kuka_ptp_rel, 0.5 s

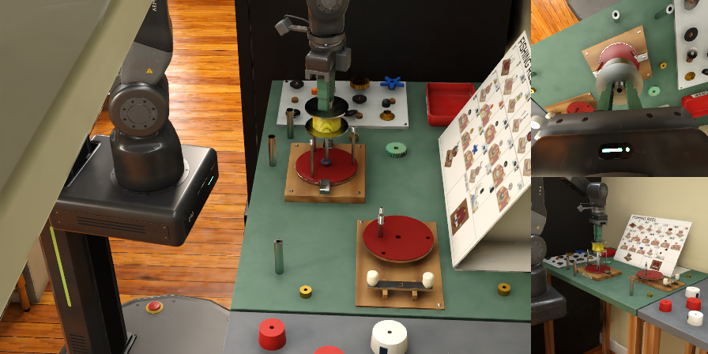R joints -21 15 102 0 63 27, 424 71 172, 0 0 -100, 10 100 0, 22. Torso joints 464. Base. Camera 729 -1367 1041, -24 78 -58, 96 26 -4

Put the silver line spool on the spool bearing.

PTP_REL {A1 -0.01, A2 5.81, A3 4.70, A4 0.00, A5 -10.51, A6 0.00}
GRIP(0.0)
